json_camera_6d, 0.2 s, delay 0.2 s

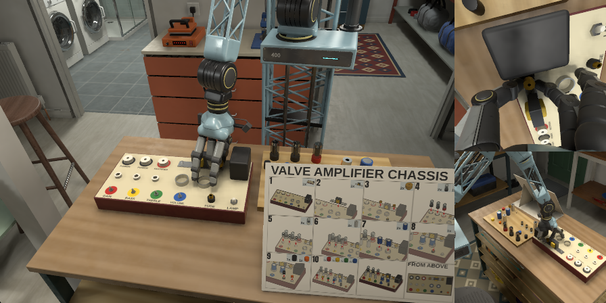R -27 30 991, 0 85 53, -43 48 -77, 18, tips 0 -24 175, 30 95 176, 0 17 178, -30 95 176. Base. Camera 708, -5 -79 -61
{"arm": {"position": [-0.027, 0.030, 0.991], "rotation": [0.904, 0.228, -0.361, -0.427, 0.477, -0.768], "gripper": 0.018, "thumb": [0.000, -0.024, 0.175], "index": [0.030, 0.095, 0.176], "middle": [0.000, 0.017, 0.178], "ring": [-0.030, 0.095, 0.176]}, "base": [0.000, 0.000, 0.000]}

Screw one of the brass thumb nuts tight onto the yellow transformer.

{"arm": {"position": [-0.028, 0.023, 0.986], "rotation": [0.902, 0.231, -0.366, -0.433, 0.475, -0.766], "gripper": 0.021, "thumb": [0.000, -0.026, 0.175], "index": [0.030, 0.095, 0.176], "middle": [0.000, 0.019, 0.177], "ring": [-0.030, 0.096, 0.176]}, "base": [0.000, 0.000, 0.000]}
